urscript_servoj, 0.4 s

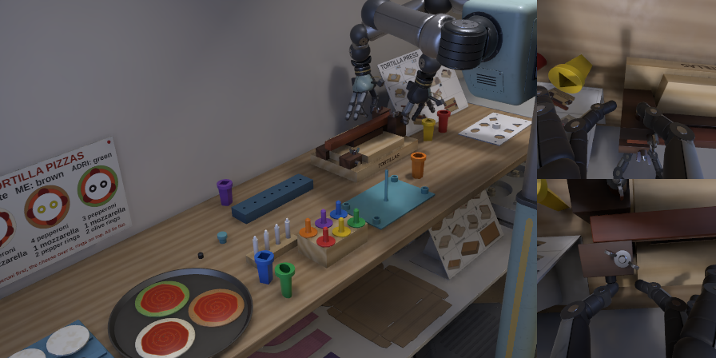R joints 94 -6 -130 48 -67 38 55, 609 -47 122, -18 -1 -98, -1 100 -1, 23, tips 0 -21 144, 23 103 129, 0 20 147, -23 97 134. L joints 97 -9 -116 98 -67 -14 108, 451 -92 120, 30 0 -95, -1 100 -1, 28, tips 0 24 145, 23 -103 129, 0 -22 147, -23 -102 129. Torso joints 869. Base. Camera -710 1543 949, 69 -56 -47, -66 -75 -8
servoj([1.6411, -0.0966, -2.2742, 0.8350, -1.1754, 0.6553, 0.9641]) # right
rq_move(209) # right
set_thumb([0.000, -0.021, 0.144]) # right
set_index([0.023, 0.103, 0.129]) # right
set_middle([0.000, 0.020, 0.147]) # right
set_ring([-0.023, 0.097, 0.134]) # right
servoj([1.6925, -0.1638, -2.0290, 1.7188, -1.1689, -0.2418, 1.8890]) # left
rq_move(198) # left
set_thumb([0.000, 0.024, 0.145]) # left
set_index([0.023, -0.103, 0.129]) # left
set_middle([0.000, -0.022, 0.147]) # left
set_ring([-0.023, -0.102, 0.129]) # left
set_torso([0.869])
set_base([0.000, 0.000, 0.0000])

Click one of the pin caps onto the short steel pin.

servoj([1.6399, -0.0753, -2.2464, 0.8822, -1.1834, 0.6317, 0.9906]) # right
rq_move(205) # right
set_thumb([0.000, -0.023, 0.145]) # right
set_ring([-0.023, 0.102, 0.129]) # right
servoj([1.6964, -0.1566, -2.0348, 1.7000, -1.1595, -0.2494, 1.8561]) # left
rq_move(200) # left
set_thumb([0.000, 0.023, 0.144]) # left
set_middle([0.000, -0.021, 0.147]) # left
set_base([0.000, 0.000, 0.0001])
